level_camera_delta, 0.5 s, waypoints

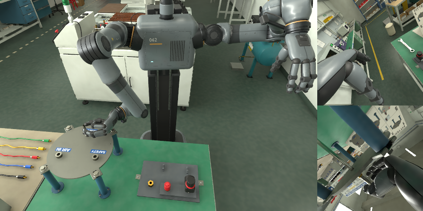R -313 596 546, -99 -8 -14, 14 2 -99, 24, tips 17 27 123, 25 68 125, 6 66 125, -13 42 60. L 398 331 512, 0 100 0, -5 0 100, 96, tips 17 13 122, 29 -106 123, 6 -107 125, -18 -107 121. Base. Camera 802, -1 65 76, 100 1 0

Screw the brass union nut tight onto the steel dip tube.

R550451482489512481514t500493500i501507499m500507500r500499506 L500500500 B500500500
